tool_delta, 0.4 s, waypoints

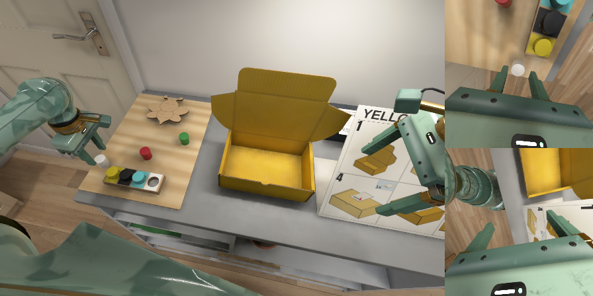R 271 326 172, -25 97 5, 19 0 98, 110. L -363 499 337, 0 100 -1, -18 -1 -98, 44. Base. Head 20 54. Camera 568, 0 81 58, 100 0 0

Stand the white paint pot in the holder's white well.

R500500500 L497500504500499500500 E499500
